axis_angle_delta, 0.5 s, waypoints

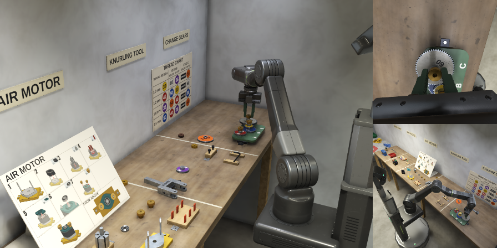R 436 -567 89, 0 -1 -100, -98 -19 0, 27. Base. Camera -174 1366 836, 42 -83 -37, -89 -45 1

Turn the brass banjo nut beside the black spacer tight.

position: -0.2 0.3 0.0; rotation: 0.01 0.00 -1.00 62.3; gripper: 0.0
base: 0.0 0.0 0.0
